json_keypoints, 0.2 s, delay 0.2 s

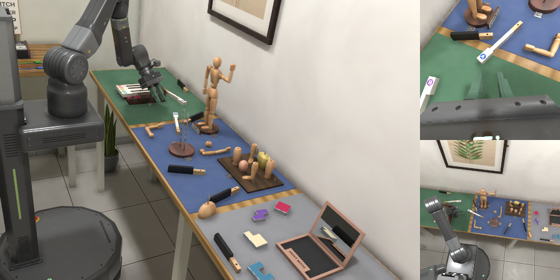R 483 80 71, 32 -55 -77, -88 -48 -2, 28. Base. Camera -211 -1418 799, 48 73 -48, 86 -49 13
{"arm": {"points": [444.7, 146.9, 162.9, 503.9, 91.9, 71.0, 462.1, 69.1, 70.1]}, "base": [0.0, 0.0, 0.000]}

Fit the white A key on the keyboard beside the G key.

{"arm": {"points": [477.6, 111.3, 158.3, 516.2, 40.9, 66.0, 469.4, 32.2, 65.4]}, "base": [0.0, -0.1, 0.000]}
